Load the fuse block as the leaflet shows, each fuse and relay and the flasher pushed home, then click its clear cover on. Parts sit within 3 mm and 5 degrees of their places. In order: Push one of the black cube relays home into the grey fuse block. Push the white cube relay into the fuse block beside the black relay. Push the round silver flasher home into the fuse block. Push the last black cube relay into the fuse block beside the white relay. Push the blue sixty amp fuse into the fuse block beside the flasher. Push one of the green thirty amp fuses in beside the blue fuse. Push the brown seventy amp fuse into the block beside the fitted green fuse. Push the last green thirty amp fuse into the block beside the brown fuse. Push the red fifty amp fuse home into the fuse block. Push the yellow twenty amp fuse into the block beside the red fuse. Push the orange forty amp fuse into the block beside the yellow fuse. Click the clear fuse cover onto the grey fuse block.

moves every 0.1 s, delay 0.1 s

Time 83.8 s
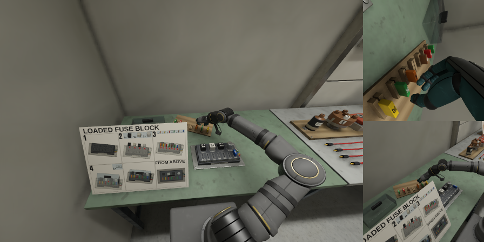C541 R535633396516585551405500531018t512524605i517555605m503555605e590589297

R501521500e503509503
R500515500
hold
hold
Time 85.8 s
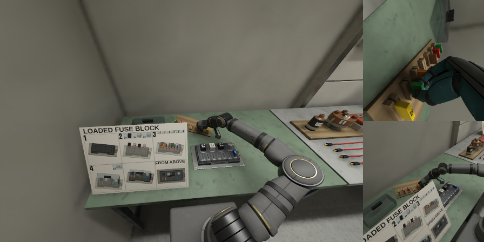C541 R536638395516585551405500531004t513532604i518549605m503548605e591592297

R515474474500494501500
R522475462500491501500
R526476455500489501500
R529478450500489501500e521521455
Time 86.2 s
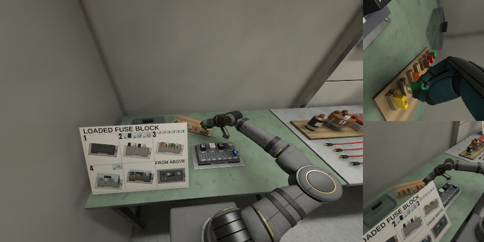C541 R541629386512585552403499523004t513532605i518549605m503548605e595592289

R530480448500488501500
R530483447500488502500
R530486447500487502500
R531492446499487501500
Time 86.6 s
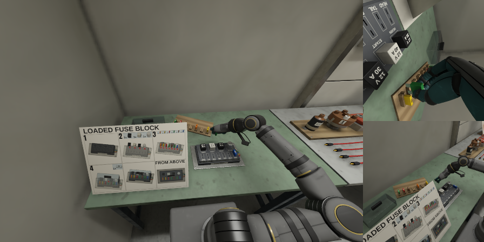C541 R551622367503584554400497509004t513532605i518549605m503548605e601600273

R531498447499487501500
R527508453499489501500
R522517461499491501500
R514523475499494501500
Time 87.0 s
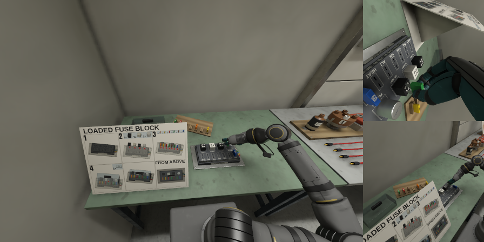C541 R561622349494584554400496495004t513532605i518549605m503548605e603609258

R508524486499496501500
R503517495
R501508499
hold
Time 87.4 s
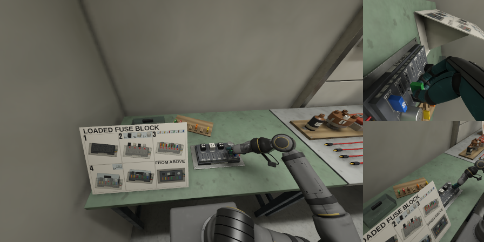C541 R564629344491584553401495490004t513532605i518549605m503548605e602616251

hold
hold
R500503502500497498500
R501506502501494497500
R501507502501494497500
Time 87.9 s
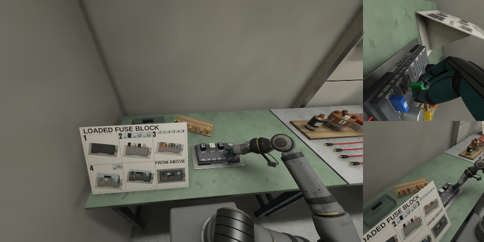C541 R564630344491584553401496488004t513532605i518549605m503548605e602616251

R500506501
R500505501
R499505501
hold
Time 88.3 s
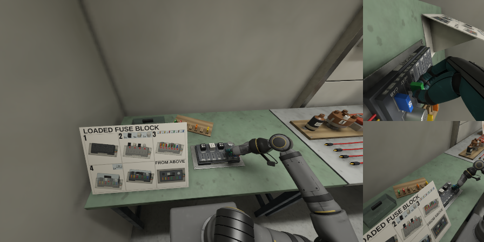C541 R565632344490584553401498484004t513532605i518549605m503548605e602616253

hold
hold
R500502501499500499500t502514495i499490496m500494497
R500503501t504525488i499483492m501490495
R500505501t505534480i498477488m501487493e500503501
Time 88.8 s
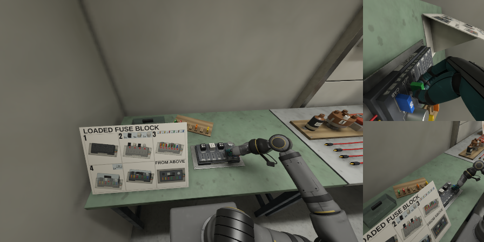C541 R564633344490584553401498484004t513532605i518549605m503548605e602616252

R500507501t505535480e500507501
R501509501e500508500
R500510502t505534480i497478488e500506499
R500510502e500504500
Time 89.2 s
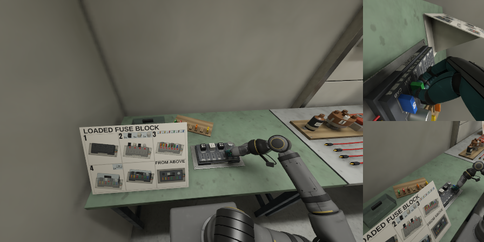C541 R565634344491584553401499484003t513533604i519548605m504548605e602618253

R500511502e500504499
R500509502e499502500
hold
R500502502
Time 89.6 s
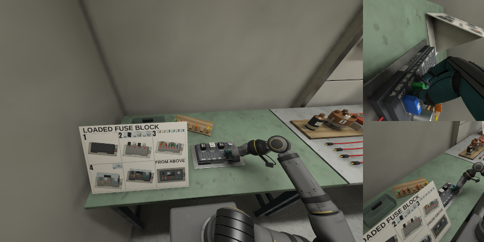C541 R565635344491584553401499485002t512533604i517548605m504548605e602618253

R500497501
R500496501
Rt505534479i499479489
hold
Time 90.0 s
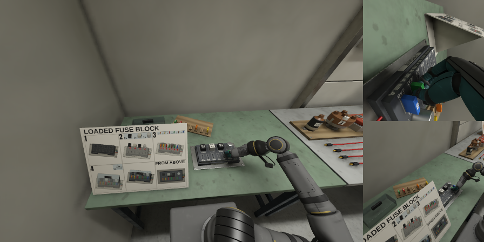C541 R564636344491585552401499484003t513533604i517548605m504548605e602619252

hold
Rt502519492i498488495m500493497
R499499500t500499500i499500500m500499500
Ri499501500m500501500
Rt500499500i500501500m500501500
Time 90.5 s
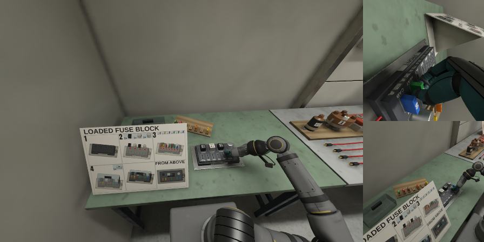C541 R564636344491585552401499484005t513531605i517549605m504549606e602619253

Rt500499499i500502499m500502499
Rt500498500i500502500m500503500
Rt499494500i500505500m500505500
Rt499493500i500503501m500503500
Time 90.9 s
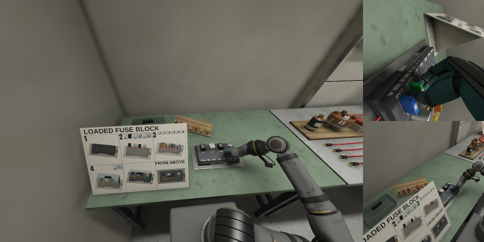C541 R564636344491585553401499484009t513529604i517552605m504551605e602619253

R501498501t499493500i500501500
R500489502m499500500
R496481506500501500500t500495500
R486477516500503500500t500496500
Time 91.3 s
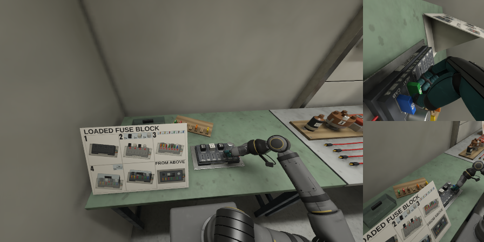C541 R564634344491585552401499485017t512524604i517553605m504554605e603618253

R474479528500506500500t501500500
R465484539500508500500t501502500
R459489545500510500500t500503500
R456494548500511500500
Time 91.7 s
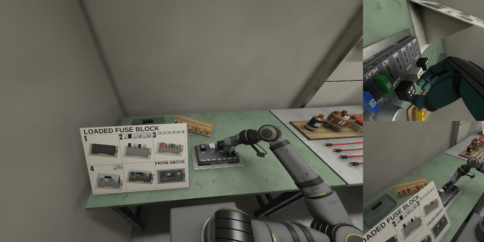C541 R555627355495585552400499492018t513523604i517553605m503554605e603610261

R454497549501511500500
R454499550501511500500e485473549
R454501550501511500500
R454503549501511500500
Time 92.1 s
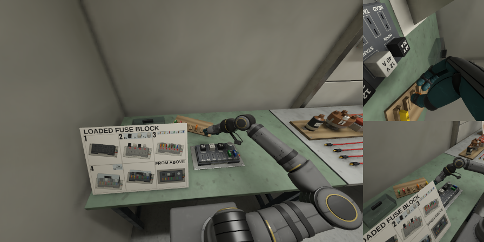C541 R539625372503585552400500505016t512525604i517553605m503554605e601599278

R455504549501511500500
R455505549501511500500
R456506549501511500500
R458507546501510500500e460487543
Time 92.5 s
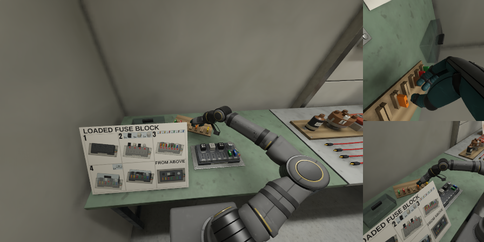C541 R523626390510585551402500519016t512525604i517553605m503554605e590589296

R462509541501509500500e462494538
R470511533501508500500e467498530
R478511525501506500500e474500521
R488507514e485500511
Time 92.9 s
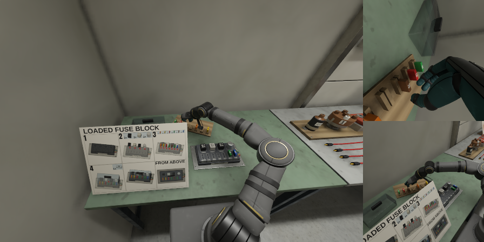C541 R511630403515585550404500529016t512525604i517553605m503554605e576586310

Re494500505
hold
hold
hold
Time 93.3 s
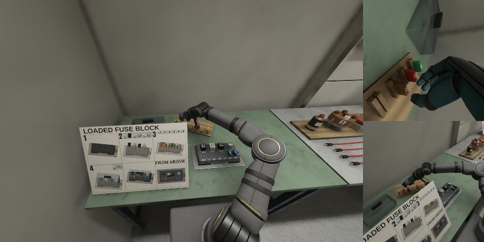C541 R509631406516585550405500531016t512525604i517553605m503554605e573586313

hold
R501509500t500498500i500502500m500502500
R501517499500499500500i500503500
R501523499m500502500
R500521500
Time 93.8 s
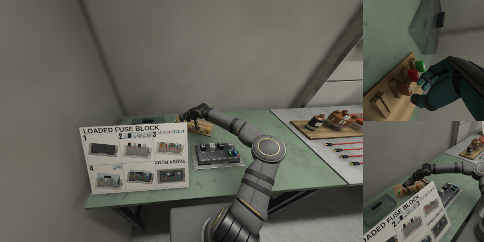C541 R509634406516585550405500530019t512524604i517555605m503555605e573587313

R500515500
hold
hold
hold
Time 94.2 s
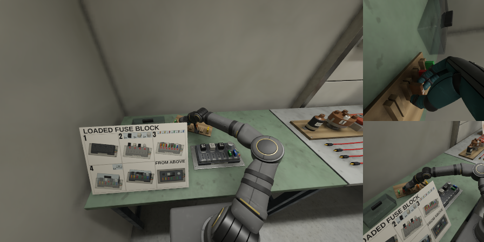C541 R509640406516585550405500530021t512523604i517556605m503556605e573588314

Rt501502500i500498500m500497500
Rt501504500i500496500m500495500
Rm500495500
Rt500504500i500496500m500495500
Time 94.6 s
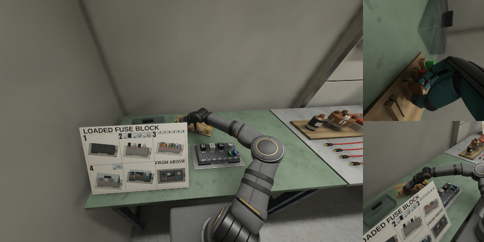C541 R509640406516585550405500530017t513524604i517555605m503553605e573588314

Ri500496500m500495500
Rt500503501i500496501m500495500
Rt500503500i500496500m500494499
Rt500504500i500494500m500498500
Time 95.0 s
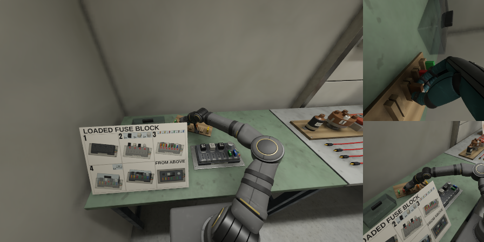C541 R509640406516585550405500530008t513528604i517550605m503548606e573588314

Rt500499500i500493500m500500499
Rt500503499i500498499m501498499
Rt500508498i500497498m501496499
Rt501513496i500495497m500495499
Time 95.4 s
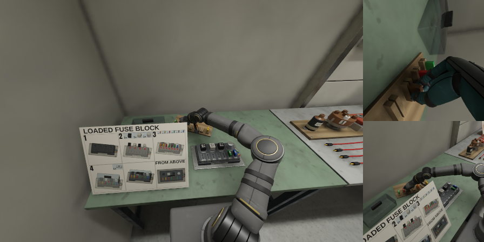C541 R509640406516585550405500530007t513527605i518546606m503547605e573588314

R501498500t501513496i500493497m500496498
R502490498
R505482495500499500500m500495497
R513477484501497500500e517496484
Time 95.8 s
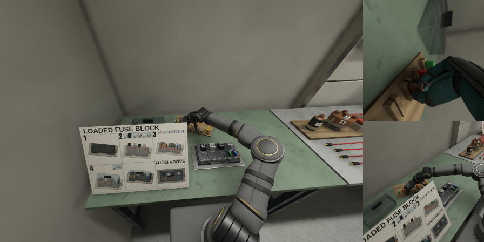C541 R509639405516585550405500530004t513529605i518547605m503546606e573588314

R523476472500495500500
R532477460500493501500
R537478454500491501500
R540481450500490501500
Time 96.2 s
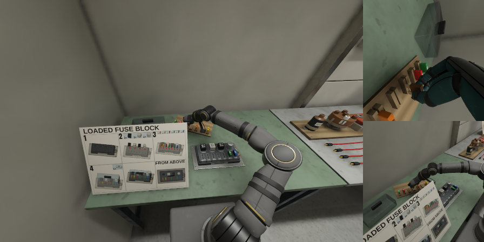C541 R516631397513585552403500525004t513529605i518547605m503546605e582586305

R541482449500490501500e537519451
R541484448499490501500
R541486448499490501500
R541489448499490501500
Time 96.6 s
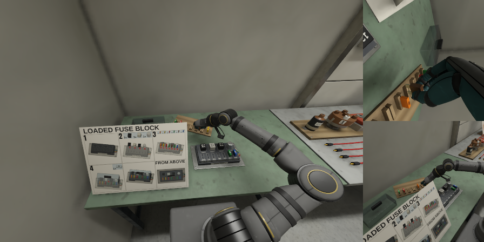C541 R530624379506584553401498513004t513529605i518547605m503546605e595591287

R542491448499490501500
R542495448499490501500
R541500449499490501500
R538509453499491501500
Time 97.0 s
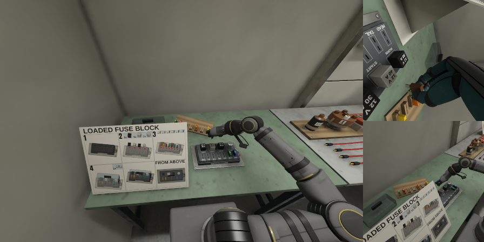C541 R544620360498585553400497501004t513529605i518547605m503546605e602601269

R532516460499492501500e500533463
R522523472499494501500e499530472
R513524484
R505518494
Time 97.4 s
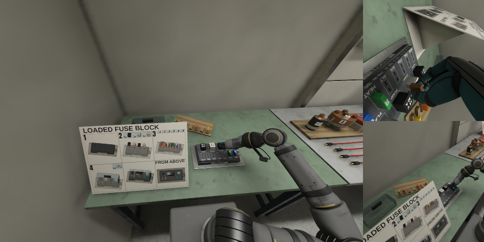C541 R556625345492584553400496492004t513529605i518547605m503546605e603613254

hold
hold
hold
hold
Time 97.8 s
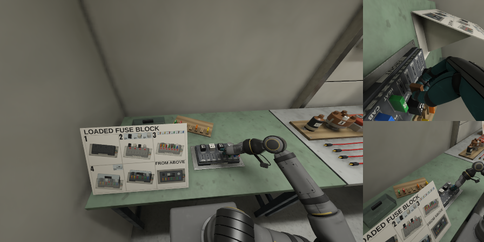C541 R557631343491585552401495491004t513529605i518547605m503546605e602617252

R499502500501498495500
R498505500502497490500
R498506500502497491500
R499506501
R500505501
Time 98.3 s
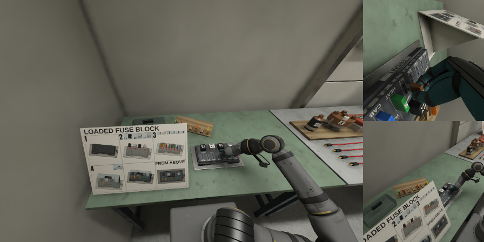C541 R557632343497584554401504488004t513529605i518547605m503546605e602615252

R500505501
Rt502512496i499493497m501495498
hold
hold
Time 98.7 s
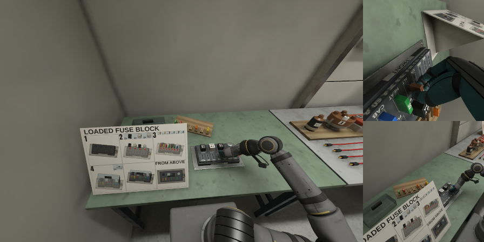C541 R557634343497584554401505487004t513529605i518546605m503546605e602615252

Rt502509497i499495498m500496498
Rt500503499i500498499m500499499
Rt500499500i500501500m500501500
Rt500499500m500502500
Rt500499500i500502500m500502500
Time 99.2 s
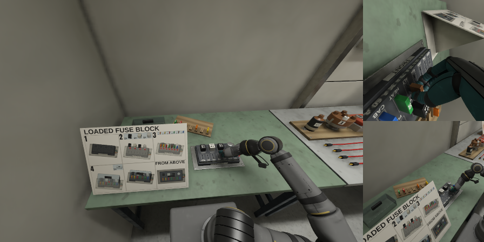C541 R557634343497584554401505487006t513528605i518547605m503546605e602615252

Rt500498500i500503500m500503500
Rt500495500i500506500m500507500
Rt500496500
Rt500498500
